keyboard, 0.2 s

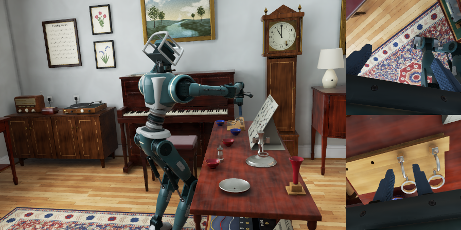R 481 482 2167, 2 100 -1, -23 0 -97, 34. L -63 348 2454, 0 100 -1, 49 -1 -87, 110. Base. Camera 592, -1 21 98, 100 6 0

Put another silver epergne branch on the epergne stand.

R> d1 f12 w4 q1
